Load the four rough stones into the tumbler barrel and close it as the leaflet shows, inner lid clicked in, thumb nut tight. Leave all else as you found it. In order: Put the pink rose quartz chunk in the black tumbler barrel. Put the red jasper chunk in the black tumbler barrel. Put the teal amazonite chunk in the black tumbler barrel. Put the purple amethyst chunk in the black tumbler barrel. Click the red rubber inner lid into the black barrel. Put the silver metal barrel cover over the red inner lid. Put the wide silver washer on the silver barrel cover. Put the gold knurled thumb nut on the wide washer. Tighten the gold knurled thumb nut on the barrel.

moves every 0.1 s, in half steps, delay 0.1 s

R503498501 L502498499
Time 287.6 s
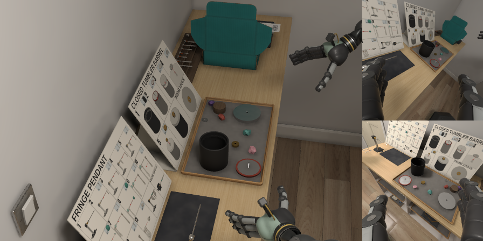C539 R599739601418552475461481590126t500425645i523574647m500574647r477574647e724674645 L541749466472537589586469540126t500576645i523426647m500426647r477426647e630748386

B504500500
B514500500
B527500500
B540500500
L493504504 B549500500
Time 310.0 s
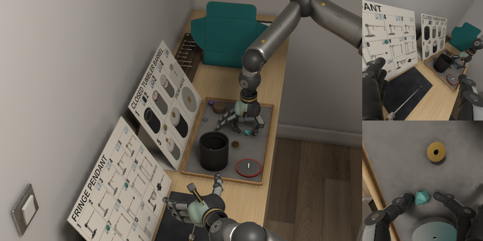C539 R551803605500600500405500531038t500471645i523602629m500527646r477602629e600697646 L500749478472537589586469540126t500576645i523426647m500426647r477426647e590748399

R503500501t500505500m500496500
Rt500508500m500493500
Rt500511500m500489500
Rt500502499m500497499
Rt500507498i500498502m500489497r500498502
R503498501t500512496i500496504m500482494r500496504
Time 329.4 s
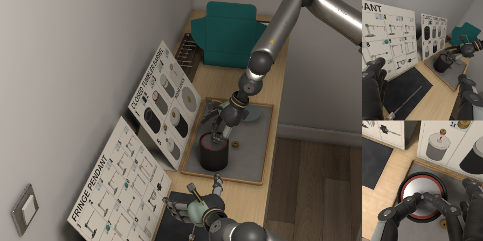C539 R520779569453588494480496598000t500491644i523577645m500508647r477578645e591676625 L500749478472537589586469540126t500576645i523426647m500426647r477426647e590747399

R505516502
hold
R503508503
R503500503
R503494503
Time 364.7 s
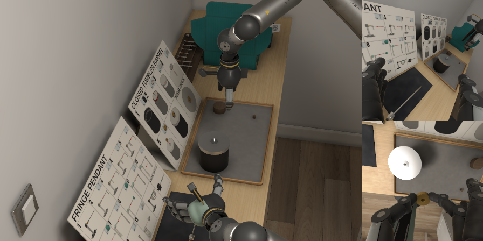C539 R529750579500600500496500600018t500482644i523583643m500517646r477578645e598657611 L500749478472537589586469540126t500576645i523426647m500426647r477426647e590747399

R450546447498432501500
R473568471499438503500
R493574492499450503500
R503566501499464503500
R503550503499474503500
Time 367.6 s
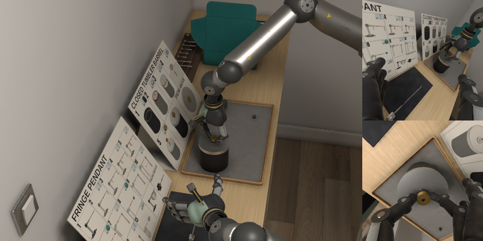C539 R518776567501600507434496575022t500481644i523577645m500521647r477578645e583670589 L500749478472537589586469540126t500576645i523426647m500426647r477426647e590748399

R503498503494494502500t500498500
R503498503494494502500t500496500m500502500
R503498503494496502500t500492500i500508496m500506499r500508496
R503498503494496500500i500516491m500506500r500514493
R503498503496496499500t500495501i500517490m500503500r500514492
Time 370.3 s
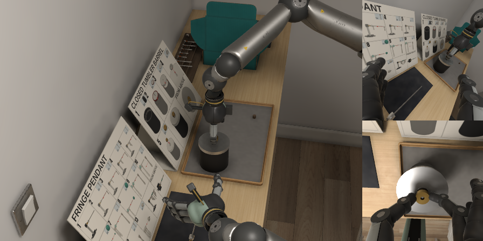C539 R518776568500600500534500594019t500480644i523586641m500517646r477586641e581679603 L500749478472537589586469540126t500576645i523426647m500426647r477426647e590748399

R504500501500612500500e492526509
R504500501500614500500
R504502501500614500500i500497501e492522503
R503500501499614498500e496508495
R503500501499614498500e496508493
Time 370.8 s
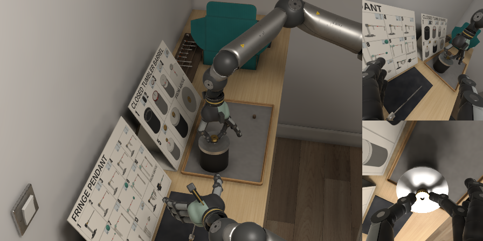C539 R519777568500600500599500517019t500480644i523580644m500517646r477582644e580684606 L500749478472537589586469540126t500576645i523426647m500426647r477426647e590748399

R502500499500614500500e496506495
R502500499500614500500e498500494
R503500501502612499500e497502492
R503500501502612499500e495506491
R502502499500614500500e496506495
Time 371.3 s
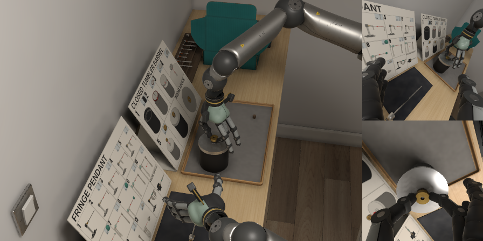C539 R519777568500600500562500422019t500480644i523579644m500517646r477582644e579684605 L500749478472537589586469540126t500576645i523426647m500426647r477426647e590748399

R503500501500612500500e497506497
R503500501500614500500e499502496
R503502501500614500500e500496494
R503500501500614500500e498500494
R503500501500612500500e496506495
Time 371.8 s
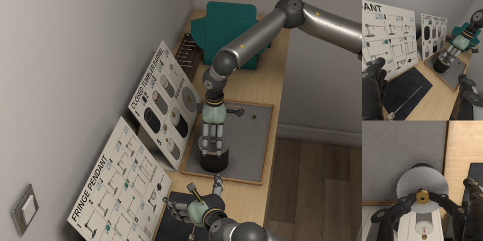C539 R519777568500600500462500408019t500481644i523579644m500517646r477582644e580684606 L500749478472537589586469540126t500576645i523426647m500426647r477426647e590748399

R503502501500612500500e496506495
R503500501500614500500e496504495
R503500501500612500500e496504495
R503502501500594500500
R503500501500574500500
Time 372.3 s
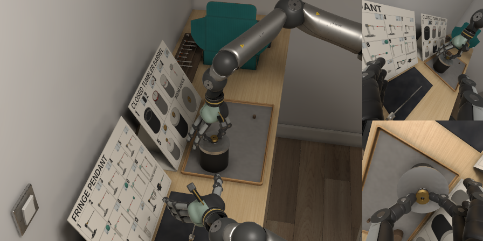C539 R518777568500600500403500476019t500480644i523579644m500517646r477582644e580684606 L500749478472537589586469540126t500576645i523426647m500426647r477426647e590748399

R503500503500540500500
R503502503500514500500
hold
R503500501
Rt500514495m500479492
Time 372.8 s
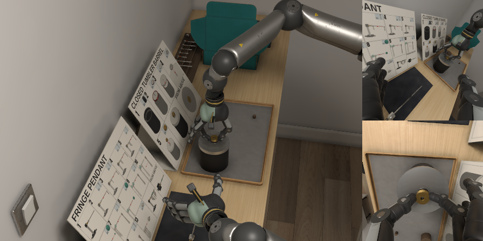C539 R518777568500600500401500511019t500480644i523579644m500517646r477582644e579687607 L500749478472537589586469540126t500576645i523426647m500426647r477426647e590748399

Rt500505499m500492498
R503498503500496500500t500499500m500500501
R503498503500472500500m500501500e500488487
R503500501500442500500t500499499
R503500501500414500500m500500499
R503498501500396500500t500497499m500502499
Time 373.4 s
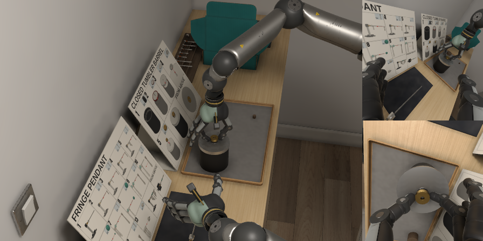C539 R518777568500600500404500473024t500478644i523579644m500520647r477582644e580684605 L500749478472537589586469540126t500576645i523426647m500426647r477426647e590748399

R503498501498390501500t500494500i500508496m500506499r500507496e506472481
R503496501498388501500i500514492m500507500r500512493
R503496501501388502500i500514492m500505501r500512492
R503498501501390502500i500513491m500502501r500509493
R504500501500388500500i500511492r500505496
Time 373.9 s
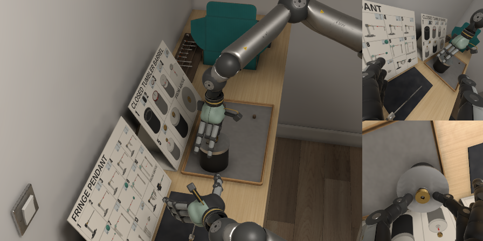C539 R518777568500600500475500403036t500473644i523594636m500526647r477592638e582676601 L500749478472537589586469540126t500576645i523426647m500426647r477426647e590748399

R503498501498390501500i500508494r500506495e501494489
R503498501498388501500i500505496e499500496
R503498503500388500500r500505496e496508499
R503498501500388500500e497506497
R503500501500388500500i500501499e497506497
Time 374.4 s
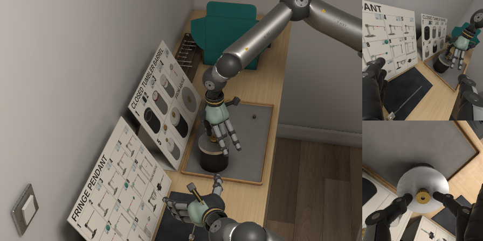C539 R518777568500600500571500429036t500472644i523601631m500526647r477596635e582675600 L500749478472537589586469540126t500576645i523426647m500426647r477426647e590748399

R503498501500388500500r500504497e499504496
R503498501498388501500i500502498r500504497e498500494
R503498501498386501500r500504496e498500494
R503498501501388502500r500504497e498502494
R504500501501390502500r500504496e498502494
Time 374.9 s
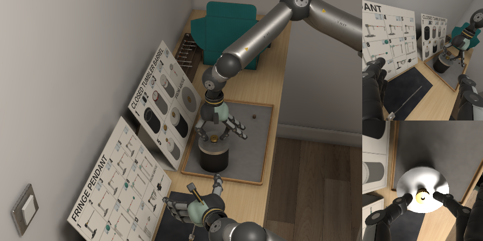C539 R518777568500600500599500516036t500472644i523601631m500526647r477599632e582674600 L500749478472537589586469540126t500576645i523426647m500426647r477426647e590748399

R504498501500390500500e497506497
R503498503500388500500r500502498e497506497
R503500503498388501500e497504497
R503498501498388501500e496502495
R503498501500388500500e498502494
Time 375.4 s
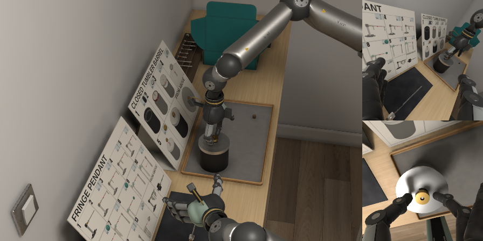C539 R519777568500600500536500593036t500472644i523601631m500526647r477603629e582675600 L500749478472537589586469540126t500576645i523426647m500426647r477426647e590748399

R503498501500388500500e499498490
R503498501500392500500
R503498501500406500500
R504498501498428501500
R503498501498460501500
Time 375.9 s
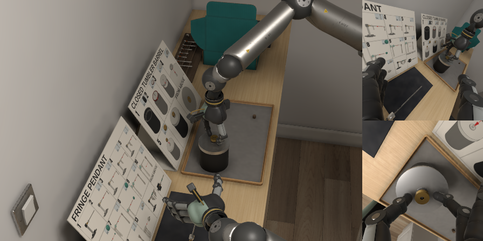C539 R518777568500600500440500580036t500472644i523601631m500526647r477603629e583671597 L500749478472537589586469540126t500576645i523426647m500426647r477426647e590748399

hold
hold
hold
R503496501t500501501i500502498m500498500
R502494499t500504501m500495500
Rt500508500m500491500
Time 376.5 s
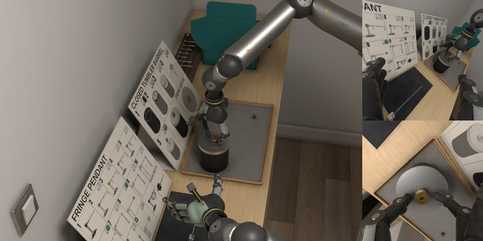C539 R518776568500600500436500577035t500473645i523601631m500525647r477603629e584670596 L500749478472537589586469540126t500576645i523426647m500426647r477426647e590748399

Rt500510500m500493500
Rt500505500m500495500
R503500501t500501500m500498500
Rt500507497i500501499m500488495r500497503
R503502503501504502500t500514494i500498502m500477490r500494505
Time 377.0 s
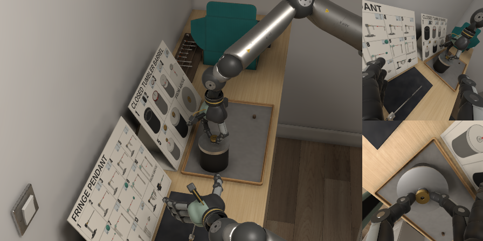C539 R518776568500600500436500577022t500479645i523600632m500519647r477603629e584671596 L500749478472537589586469540126t500576645i523426647m500426647r477426647e590748399

R503502503500528500500t500519492i500495504m500471486r500494505
R503502501500556500500i500493505m500473487r500494505
R503502501500584500500i500493505m500473487r500494505
R503500501500604500500i500493505r500494505
R504500501500612500500i500493504r500493505
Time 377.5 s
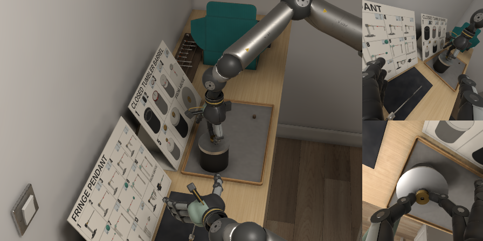C539 R518777568500600500479500598019t500480644i523592638m500517646r477595636e583673599 L500749478472537589586469540126t500576645i523426647m500426647r477426647e590748399

R504502501500612500500i500494504
R504500501500612500500
R504500501500614500500i500495503r500498501
R504502499499614498500i500497501r500497501
R504500499499614498500e491528503
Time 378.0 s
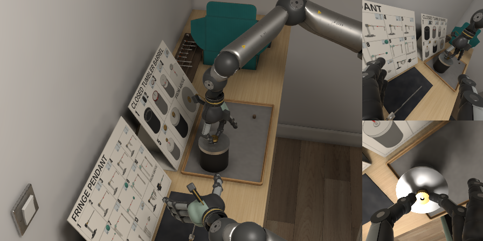C539 R518777568500600500581500558019t500480644i523583643m500517646r477587641e580683605 L500749478472537589586469540126t500576645i523426647m500426647r477426647e590748399

R504500499500612500500i500499501r500496502e495512498
R502502499502614499500i500496502r500494503e499506496
R502500499500614500500i500497501r500494503e496506493
R502500499500614500500i500499500r500495502e496506495
R502502499500612500500i500499500r500496502e497500492
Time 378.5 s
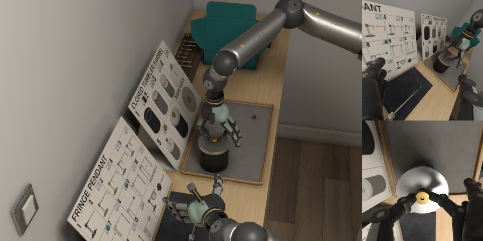C539 R519777568500600500595500467019t500480644i523580645m500517646r477581644e580684606 L500749478472537589586469540126t500576645i523426647m500426647r477426647e590748399

R502500499500612500500
R502500499500612500500e496506495
R502502499500614500500e499496490
R502500499500614500500e497500491
R500500500500612500500e499504496
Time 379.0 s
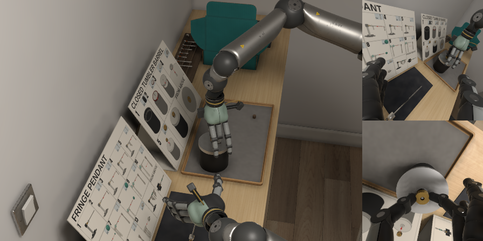C539 R519777568500600500518500402019t500480644i523579645m500517646r477577645e580684605 L500749478472537589586469540126t500576645i523426647m500426647r477426647e590748399

R500502500500612500500e496506495
R501500502500612500500e496506495
R501500502500612500500e498502494
R501502502500612500500e498502494
R503500501500612500500e496504495
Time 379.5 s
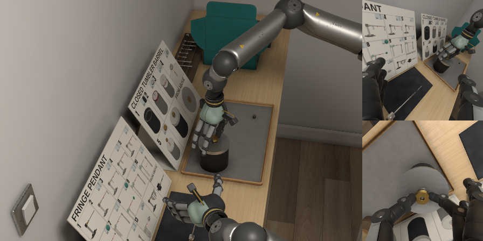C539 R518777568500600500418500443019t500480644i523579645m500517646r477577646e579685605 L500749478472537589586469540126t500576645i523426647m500426647r477426647e590748399

R503500501500610500500e498502494
R501502502500594500500
R503500501500574500500e496512499
R503500501500542500500
R503502501500514500500
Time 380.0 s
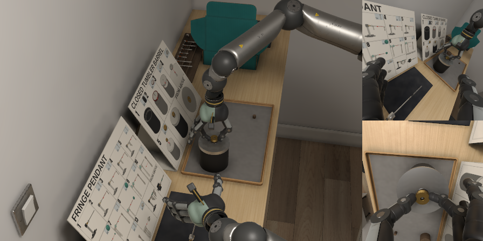C539 R518777568500600500401500514019t500480644i523579645m500517646r477577646e579686606 L500749478472537589586469540126t500576645i523426647m500426647r477426647e590748399

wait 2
R503500501t500509497i500499500m500486495
R503498501500496500500t500499500i500499500m500499500
R503498501500472500500i500501500m500501500
R503500501500442500500i500501500
R503500501500414500500t500500499e503480484
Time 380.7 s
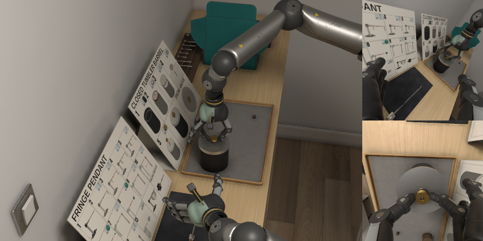C539 R518777568500600500400500503023t500478645i523579645m500519646r477577646e579685605 L500749478472537589586469540126t500576645i523426647m500426647r477426647e590748399

R503498501499394503500t500499500m500501500
R503498501499386503500t500496500i500501499m500505500r500502499
R503498501500388500500t500494500i500512493m500506500r500513493e507472477
R503498501500388500500t500494500i500516491m500505500r500514492
R503496501500386500500t500497500i500516490r500514492
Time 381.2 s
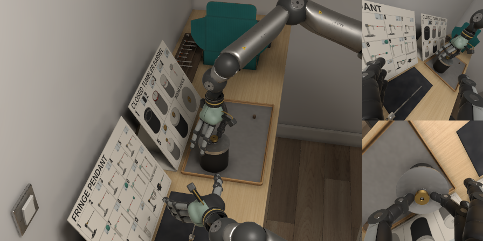C539 R518777568500600500443500418032t500474645i523585641m500524646r477584642e581677601 L500749478472537589586469540126t500576645i523426647m500426647r477426647e590748399

R504498501500388500500i500512491r500513491
R503498501498388501500i500508493m500501500r500511492e501496491
R503498501498388501500i500506495r500507494e497506499
R503500501500388500500r500504496e499504496
R503500503500388500500r500502498e497502492
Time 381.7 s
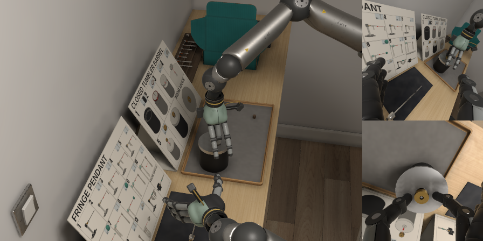C539 R518777568500600500543500410036t500472645i523601630m500526646r477601631e582675599 L500749478472537589586469540126t500576645i523426647m500426647r477426647e590748399

R503498501500388500500e497504497
R503496501499386503500r500501499e497502497
R503498501498388501500e499502496
R503500503500388500500e497502492
R503500501500388500500e498502494
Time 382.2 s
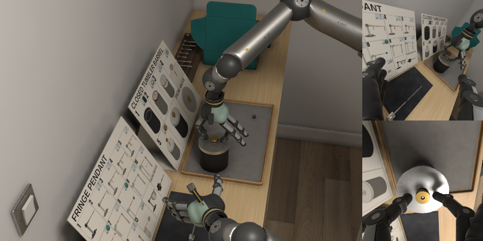C539 R518777568500600500598500483036t500472645i523602629m500526646r477602629e582674599 L500749478472537589586469540126t500576645i523426647m500426647r477426647e590748399

R504498501500386500500e499504496
R504498501498386501500e497504499
R503498501498388501500e499500496
R501498502501390502500e498502494
R503498501501386502500e498504494
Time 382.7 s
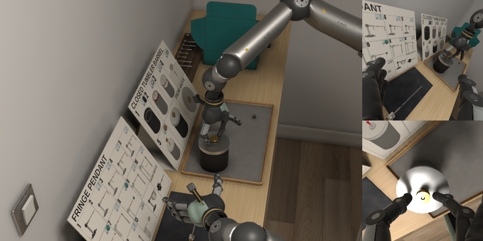C539 R518777568500600500556500583036t500472645i523602629m500526646r477602629e582674599 L500749478472537589586469540126t500576645i523426647m500426647r477426647e590748399

R503498501500386500500e497506497
R503498501498388501500e499502496
R503498501498390501500e499498492
R503498503500406500500
R503498501500428500500
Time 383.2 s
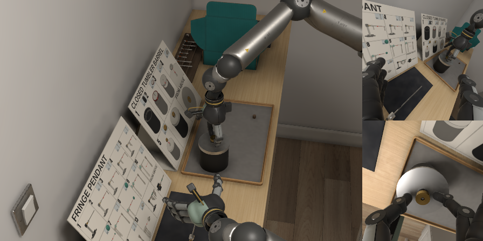C539 R518777568500600500457500590036t500472645i523602629m500526646r477602629e583673598 L500749478472537589586469540126t500576645i523426647m500426647r477426647e590748399

R504500501500460500500
R503498501500486500500
hold
hold
R503496503500502500500t500501500m500499500
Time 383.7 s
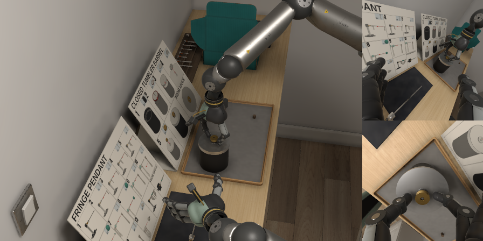C539 R518777568500600500435500576036t500472645i523602629m500526646r477602629e583671596 L500749478472537589586469540126t500576645i523426647m500426647r477426647e590748399

R503494503t500504500m500495500
Rt500508500m500492500
Rt500511500m500490500
Rt500502500m500496499r500500501
Rt500507498i500496504m500489496r500497503
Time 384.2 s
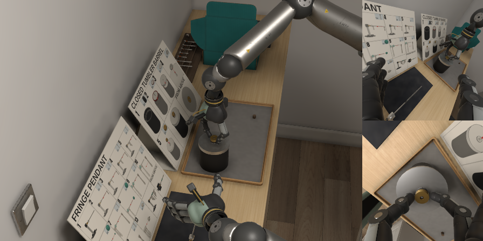C539 R518776568500600500436500576022t500478645i523602629m500518647r477602629e583671597 L500749478472537589586469540126t500576645i523426647m500426647r477426647e590748399

R503500503t500514494i500494505m500479490r500494505
R503502501500504500500t500518492i500494505m500475488r500494505
R503502501500528500500t500517493i500494505r500494505
R503502501501556502500t500518493i500494505m500475489r500494505
R503500501501586502500i500493505r500493505
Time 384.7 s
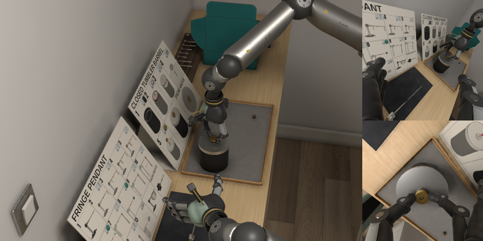C539 R518777568500600500447500585019t500480644i523596635m500517645r477596635e583673598 L500749478472537589586469540126t500576645i523426647m500426647r477426647e590748399

R503500501500604500500r500493505
R503502501500612500500r500494504
R504502501500614500500i500496503r500495503
R504500501500614500500i500495503
R503500501500612500500i500496502r500497501
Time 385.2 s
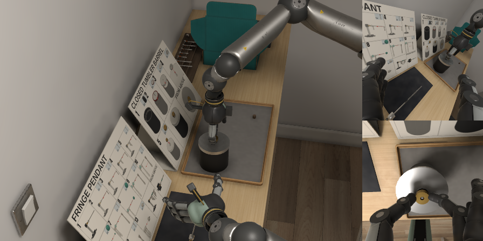C539 R518777568500600500542500591019t500480644i523588640m500517645r477587641e581680604 L500749478472537589586469540126t500576645i523426647m500426647r477426647e590748399

R502502499500612500500i500499500r500497501
R504502499500612500500i500499501r500496502e492520503
R502500499500614500500i500496502r500495502e496512499
R502500499500614500500i500497501r500495502e496506495
R502502499500614500500i500501499m500474488e498502494
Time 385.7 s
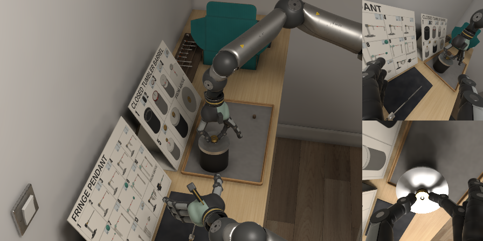C539 R518777568500600500600500509019t500480644i523583643m500517645r477580644e579685606 L500749478472537589586469540126t500576645i523426647m500426647r477426647e590748399

R502500499500612500500i500499500r500498501e497502492
R502500499500614500500i500497501e498502494
R502502499500612500500e496506495
R501500502500612500500i500496501e496506495
R501500502500612500500e497502492
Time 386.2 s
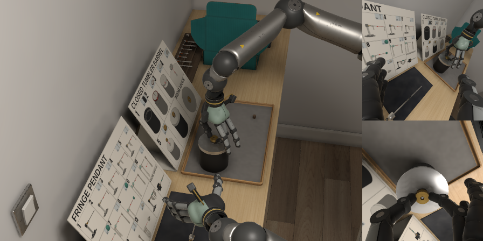C539 R518777568500600500557500418019t500480644i523580644m500517645r477578645e579685606 L500749478472537589586469540126t500576645i523426647m500426647r477426647e590748399

R501502502500614500500e497498492
R501502502500612500500
R501500502500612500500e496506495
R501502502500614500500e499498492
R503502501502614499500e499498492
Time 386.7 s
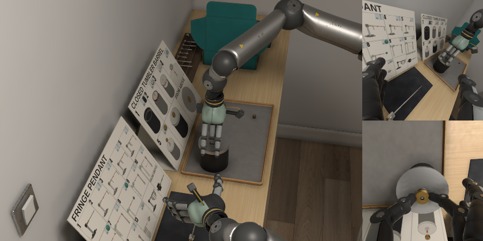C539 R518777568500600500456500410019t500480644i523577645m500517645r477578645e579685605 L500749478472537589586469540126t500576645i523426647m500426647r477426647e590748399

R503500501500614500500e496504495
R501502502500614500500e498502494
R501502504500612500500e497506497
R503500501500594500500
R503502501500572500500
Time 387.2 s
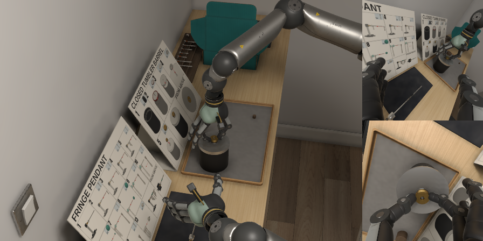C539 R518777568500600500400500492019t500480644i523577645m500517645r477578645e579686606 L500749478472537589586469540126t500576645i523426647m500426647r477426647e590747399

R503502503500542500500
hold
hold
hold
R503500501t500509497m500486495
R503498501500496500500t500499500m500499500
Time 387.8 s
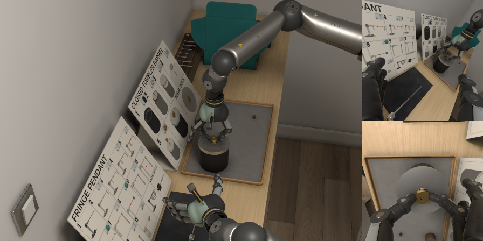C539 R518777568500600500402500518019t500480644i523577645m500517645r477578645e579687607 L500749478472537589586469540126t500576645i523426647m500426647r477426647e590748399

R503500501500472500500m500501500
R503500501500440500500
R503498501500414500500t500499500e505476484
R503498501500398500500i500502499m500501500r500502499
R503498501498388501500t500495500i500505498m500505500r500505498
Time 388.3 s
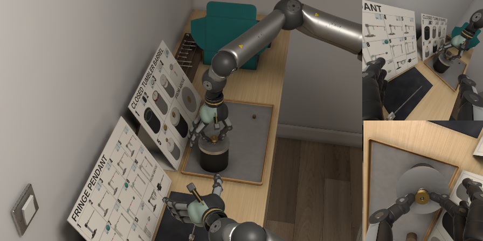C539 R518777568500600500405500470024t500478644i523577645m500519646r477578645e580683604 L500749478472537589586469540126t500576645i523426647m500426647r477426647e590748399

R504498501498386501500t500494500i500514493m500507500r500513493e507472483
R503498503499388503500i500514492r500516491
R503498501501386502500t500498501i500516490m500503501r500515490
R503498501500388500500i500512491r500512491
R504498501500388500500i500508494r500508493
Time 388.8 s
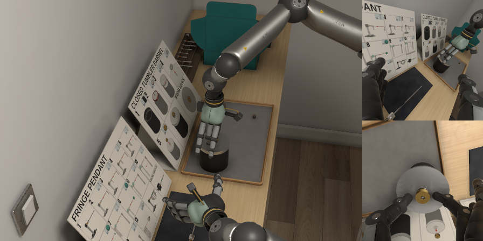C539 R518777568500600500480500402036t500472645i523596635m500526646r477595635e582676600 L500749478472537589586469540126t500576645i523426647m500426647r477426647e590748399

R503498503500386500500i500505496e500498494
R503498501500386500500r500503497e497506499
R503500501498388501500e497506499
R503500503498390501500e500498494
R503498501500388500500e500500494
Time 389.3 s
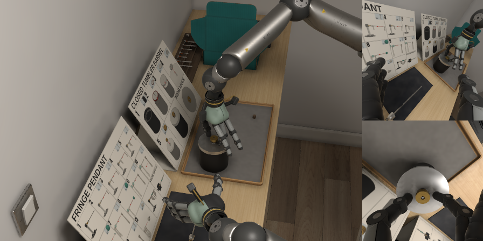C539 R518777568500600500575500434036t500472645i523603629m500526647r477602629e582674600 L500749478472537589586469540126t500576645i523426647m500426647r477426647e590748399

R504496501501386502500e497504497
R504498501500388500500e497504497
R503498501500388500500e498502494
R501500502498386501500e497502492
R503500501498386501500e498502494
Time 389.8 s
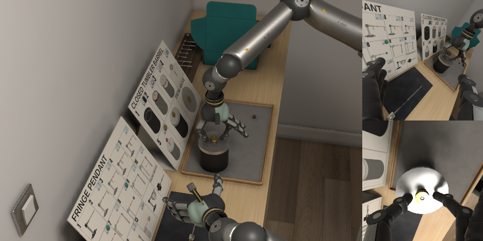C539 R518777568500600500595500533036t500472645i523602629m500526647r477602629e582674599 L500749478472537589586469540126t500576645i523426647m500426647r477426647e590748399

R503498501500386500500e497506497
R503498501500388500500e497506497
R503498501498388501500e497504499
R503498501498388501500e499500496
R503498501501386502500e498502494
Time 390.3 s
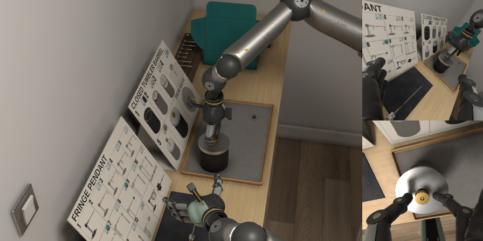C539 R518777568500600500517500598036t500472645i523602629m500526647r477602629e582674599 L500749478472537589586469540126t500576645i523426647m500426647r477426647e590748399

R503498501501390502500
R503498501500406500500
R503498501500428500500
R503498501500460500500
R503498503500486500500
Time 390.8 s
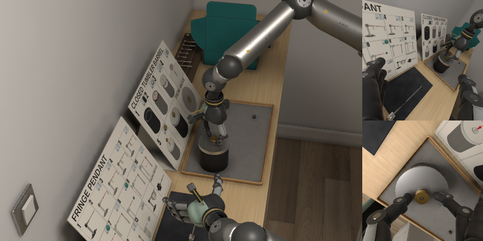C539 R518777568500600500441500581036t500472645i523602629m500526647r477602629e583671596 L500749478472537589586469540126t500576645i523426647m500426647r477426647e590748399

hold
hold
R503498501498502501500t500503500m500498500
Rt500506500m500494500
R504496501t500509500m500491500
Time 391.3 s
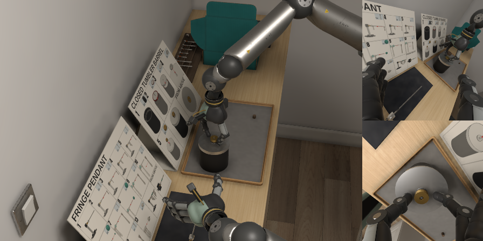C539 R518777568500600500436500577035t500473645i523602629m500526647r477602629e584671596 L500749478472537589586469540126t500576645i523426647m500426647r477426647e590748399

Rt500506500m500494500
R503498501t500501500m500494500
Rt500505498m500494498r500500501
Rt500512495i500497502m500484493r500498502
R503500501500504500500t500520492i500494505m500475488r500494505
